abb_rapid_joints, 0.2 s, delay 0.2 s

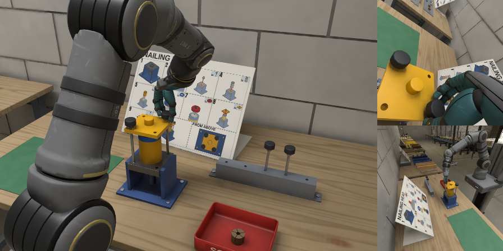R joints 13 22 14 96 35 47 -78, 524 83 220, 0 -1 -100, 55 83 -1, 31, tips 13 17 105, 20 61 106, 5 61 105. Torso joints 569. Base. Camera -177 -264 605, 82 33 -47, 38 -93 0
MoveAbsJ [12.6,21.6,13.5,96.3,35.1,47.0,-78.3], vmax, fine, tool0;
g_MoveTo 31.2;
Set_thumb [12.6,17.2,104.8];
Set_index [20.3,61.0,105.5];
Set_middle [5.3,60.9,105.5];
Set_torso [568.9];
Set_base [0.0,0.0,0.0];

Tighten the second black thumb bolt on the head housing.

MoveAbsJ [11.1,48.3,20.3,55.8,19.1,92.5,-113.5], vmax, fine, tool0;
g_MoveTo 31.5;
Set_thumb [12.7,17.3,104.8];
Set_index [20.4,60.2,105.4];
Set_middle [5.4,61.0,105.4];
Set_base [-0.1,-0.1,0.0];
